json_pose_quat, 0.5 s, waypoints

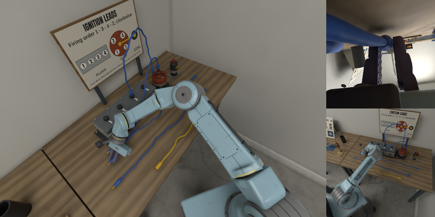R 446 462 23, -48 57 -67, -76 -65 0, 14. Base. Camera 123 258 711, 60 -13 -79, -29 -95 -6
{"arm": {"position": [0.446, 0.462, 0.023], "rotation": [0.173, -0.829, 0.383, 0.368], "gripper": 0.014}, "base": [0.000, 0.000, 0.000]}

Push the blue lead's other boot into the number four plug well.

{"arm": {"position": [0.507, 0.391, 0.109], "rotation": [0.158, -0.943, 0.235, 0.174], "gripper": 0.000}}
